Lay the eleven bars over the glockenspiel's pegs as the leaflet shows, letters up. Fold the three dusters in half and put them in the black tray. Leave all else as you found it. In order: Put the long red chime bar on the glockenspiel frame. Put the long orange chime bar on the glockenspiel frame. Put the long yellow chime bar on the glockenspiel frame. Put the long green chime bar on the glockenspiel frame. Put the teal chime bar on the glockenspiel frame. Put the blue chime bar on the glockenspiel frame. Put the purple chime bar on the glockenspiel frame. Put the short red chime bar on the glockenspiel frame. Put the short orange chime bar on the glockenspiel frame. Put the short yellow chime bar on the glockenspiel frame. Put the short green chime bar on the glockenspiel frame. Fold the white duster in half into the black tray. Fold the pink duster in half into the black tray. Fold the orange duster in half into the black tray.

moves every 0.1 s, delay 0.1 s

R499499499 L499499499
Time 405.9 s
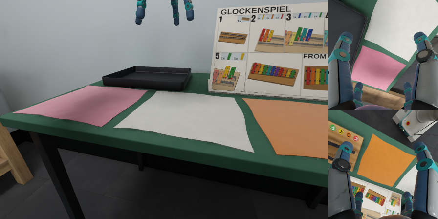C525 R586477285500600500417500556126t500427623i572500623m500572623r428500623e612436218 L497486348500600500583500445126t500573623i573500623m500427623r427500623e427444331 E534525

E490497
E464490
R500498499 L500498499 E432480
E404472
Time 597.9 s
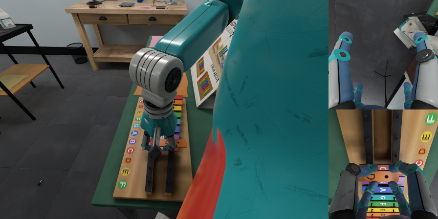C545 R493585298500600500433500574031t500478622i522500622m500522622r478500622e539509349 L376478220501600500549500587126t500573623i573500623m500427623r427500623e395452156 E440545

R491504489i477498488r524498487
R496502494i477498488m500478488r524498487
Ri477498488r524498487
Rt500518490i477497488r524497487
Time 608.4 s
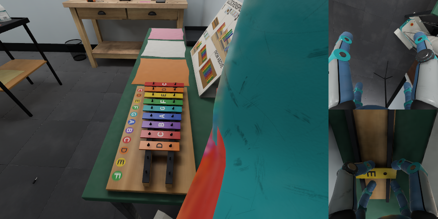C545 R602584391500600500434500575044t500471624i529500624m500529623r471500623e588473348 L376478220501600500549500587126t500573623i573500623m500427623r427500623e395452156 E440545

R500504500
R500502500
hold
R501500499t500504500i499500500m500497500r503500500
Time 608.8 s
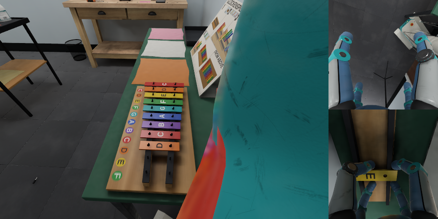C545 R602585392500600500434500575044t500471624i529500624m500529623r471500623e588475348 L376478220501600500549500587126t500573623i573500623m500427623r427500623e395452156 E440545

Rt500506500m500495500r505500500
Rm500499500r505500500
Rt500502499i496500499m500497499r502500499
Rt500508496i486500495m500487495r511500495
Rt500514493i477500490m500477490r520500490
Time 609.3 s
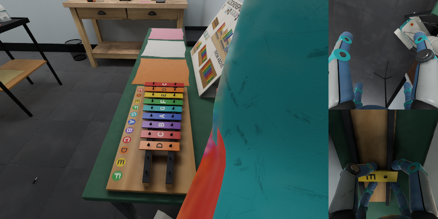C545 R602585391500600500434500575039t500476623i528500623m500528623r475500623e588475348 L376478220501600500549500587126t500573623i573500623m500427623r427500623e395452156 E440545

Ri480500491m500480491r519500491
Ri484500493m500484493
Rr517500493
hold
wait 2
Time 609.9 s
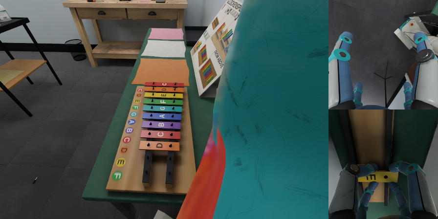C545 R602586391500600500434500575032t500478622i523500622m500523621r477500622e588475348 L376478220501600500549500587126t500573623i573500623m500427623r427500623e395452156 E440545

R501497500 L501497500
R501492500e499493500 L501492500e500493500
R500483500e498484501 L501483499e500485499
R500476500i485499494m499485494r517499493e498477501 L500476499e500478500
R500473500t500513494i484499493m499484493r518499492e498475501 L500474499e500476500
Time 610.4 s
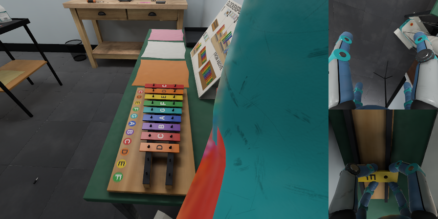C545 R602585391500600500434500575032t500478622i523500622m500523621r477500622e587475348 L376477220501600500549500587126t500573623i573500623m500427623r427500623e395451156 E440545

R500474500t500515492i481499491m499481491r521499489e498475501 L501475500e500477500
R500478500t500517491i478499489m499478489r523499487e498479501 L501479500e500479499
R501486499t500518491i477499488m499477488r525499486e498488501 L500487500e500486499
Ri477498489m498477489r524498487
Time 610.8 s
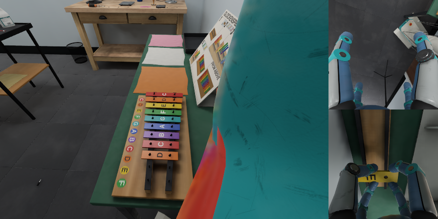C545 R602585391500600500434500575031t500478622i522500621m500522621r478500621e586474349 L376478220501600500549500587126t500573623i573500623m500427623r427500623e395451156 E440545

Ri478498488m498478488r524498487
R500499500i478498489m498478489r524498487
Ri478498489m498478489r524498487
Ri478498489m498478489r524498487
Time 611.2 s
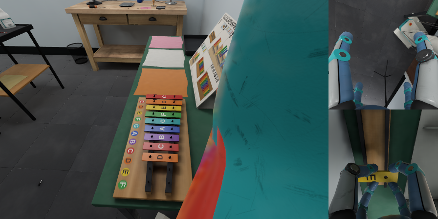C545 R602586391500600500434500575031t500478622i522500621m500522621r478500621e586475349 L376478220501600500549500587126t500573623i573500623m500427623r427500623e395452156 E440545

R500499498i478498489m498478489r524498487 L501498499
R498499492i478498489m498478489r524498487
R497500485i478498489m498478489r524498487
R496500479i478498489m498478489r524498487
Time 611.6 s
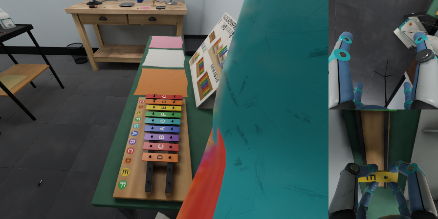C545 R601586389500600500434500575031t500478622i522500621m500522621r478500621e586474349 L376478220501600500549500587126t500573623i573500623m500427623r427500623e395452156 E440545

R494501472i478497489m497478489r524498487
R493502465i478497489m497478489r524497487
R493503460500499500500i478497489m497478489r524497487
R494503458i478497489m497478489r525497487
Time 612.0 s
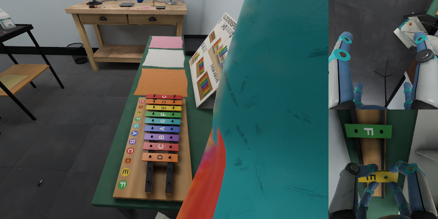C545 R598587376500600500434500575031t500478622i522500621m500522621r478500621e587468348 L376478220501600500549500587126t500573623i573500623m500427623r427500623e395452156 E440545

R496503458i478497489m497478489r525497487
R496503457i478497489m497478489r525497487
R495502458i478497489m497478489r524497487
R494501459i478497489m497478489r524497487
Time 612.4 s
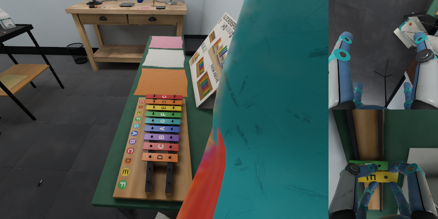C545 R596589358500600501433500575031t500478622i522500621m500522621r478500621e589463347 L376478220501600500549500587126t500573623i573500623m500427623r427500623e395452156 E440545

R492501459i478497489m497478489r524497487
R489500460i478497489m497478489r525497486
R484498463i478497489m497478489r525497486
R475496470i478497489m497478489r524497486
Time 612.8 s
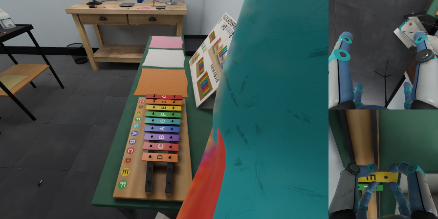C545 R592589341500600501433499575031t500478622i522500621m500522621r478500621e592463345 L376478220501600500549500587126t500573623i573500623m500427623r427500623e394452156 E440545

R468494476i478497489m497478489r524497486
R464493481i479497489m496479489r524497486
R463494484i479497489m496479489r524497487
R461495486i479496489m496479489r524497487
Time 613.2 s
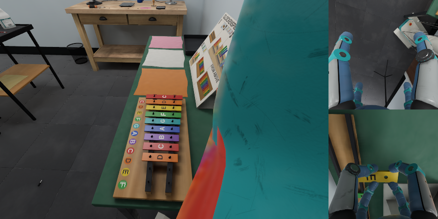C545 R575587330500600501433499575031t500478622i522500621m500522621r478500621e590464347 L376478220501600500549500587126t500573623i573500623m500427623r427500623e395452156 E440545

R460495489i479496489m496479489r524497486
R460495492i479496489m496479489r524497486e490510507
R459495494i479496490m496479490r524496487e488513508
R458496495i479496490m496479490r524496487
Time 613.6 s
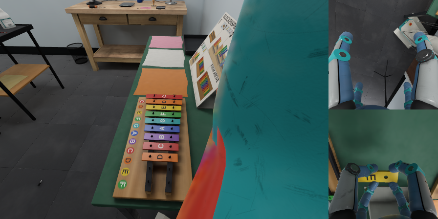C545 R560585326500600500433500574031t500478622i522500621m500522621r478500621e587466349 L376478219501600500549500587126t500573623i573500623m500427623r427500623e395452156 E440545

R459496495i479496490m496479490r524496487
R459496495i479496490m496479490r524496487
R459497493i479496490m496479490r524496487
R459498490i479496490m496479490r524496487
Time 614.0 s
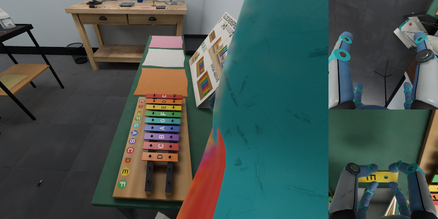C545 R542584324500600500433500574031t500478622i522500622m500522621r478500621e582474351 L376477220501600500549500587126t500573623i573500623m500427623r427500623e395452156 E440545

R461498487i479496490m496479490r524496487
R462498484i479496490m496479490r524496487
R463498481i479496490m496479490r524496487
R464498479t499517491i479496490m496480490r524496487
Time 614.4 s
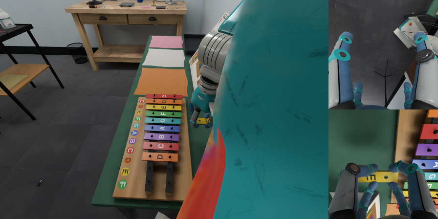C545 R522583317500600500433500574031t500478622i522500622m500522621r478500621e573490352 L376478220501600500549500587126t500573623i573500623m500427623r427500623e395452156 E440545

R465498478t499517491i479496490m496480490r524496487e472531498
R466498476t499517491i479496489m495480490r524496486e469530496
R467499474t499517491i479496489m495480490r524496486
R469499472t499517491i479495490m495480490r524496487
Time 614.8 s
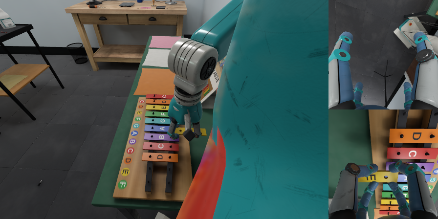C545 R509583308500600500433500574031t500478622i522500622m500522621r478500621e563501351 L376478220501600500549500587126t500573623i573500623m500427623r427500623e395452156 E440545

R470499471t499517491i480495490m495480490r524496487
R471500470t499517491i480495490m495480490r524496487
R474503470i480495490m495480491r524496487
R479505474t499517491i480495490m495480490r524496486
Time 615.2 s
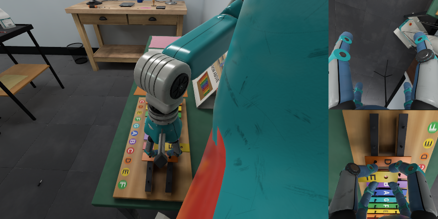C545 R495584294500600500433500574031t500478622i522500622m500522621r478500621e546517344 L376478220501600500549500587126t500573623i573500623m500427623r427500623e395452156 E440545

R485506479t499517491i480495490m495480490r524495486e479515487
R490505484t499517491i480495490m495480490r524495486
R494503489t499517491i480495490m495480490r524495486
Rt499517491i480495490m495480490r524495486
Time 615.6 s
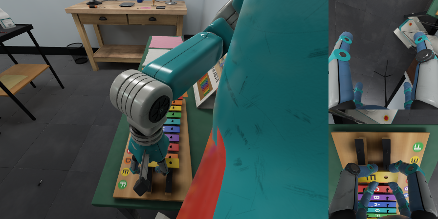C545 R490587287500600500433500574031t500478622i522500622m500522621r478500621e539523339 L376478219501600500549500587126t500573623i573500623m500427623r427500623e395452156 E440545

R500499498t499517491i480495490m495480490r524495486
Rt499517491i480495490m495480490r524495486
Rt499517491i480495490m495481491r524495487
R501499500t499517491i480495490m495481491r524495487
R501502500t499517491i480495490m495481490r524495486
R501504500t499517491i480495490m495481490r524495486
